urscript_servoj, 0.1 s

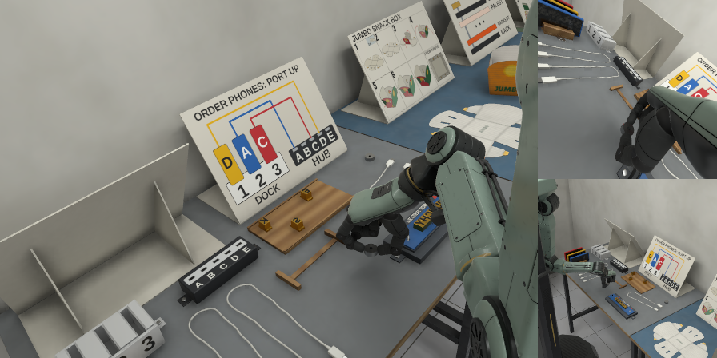R joints 67 -12 111 38 -89 -75, 318 -226 50, 3 1 -100, 98 18 3, 11, tips 22 35 129, 23 76 131, 8 54 76, -14 52 67. Torso joints 752. Base. Camera 115 357 660, 48 -68 -56, -86 -49 -14
servoj([1.1752, -0.2153, 1.9383, 0.6631, -1.5601, -1.3046])
rq_move(231)
set_thumb([0.022, 0.035, 0.129])
set_index([0.023, 0.076, 0.131])
set_middle([0.008, 0.054, 0.076])
set_ring([-0.014, 0.052, 0.067])
set_torso([0.752])
set_base([0.000, 0.000, 0.0000])

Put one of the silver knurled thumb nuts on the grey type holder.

servoj([1.2907, -0.2121, 1.9412, 0.6182, -1.4756, -1.1905])
rq_move(255)
set_thumb([0.022, 0.038, 0.128])
set_index([0.025, 0.072, 0.129])
set_middle([0.008, 0.053, 0.077])
set_ring([-0.014, 0.052, 0.068])
set_base([0.000, 0.000, 0.0003])
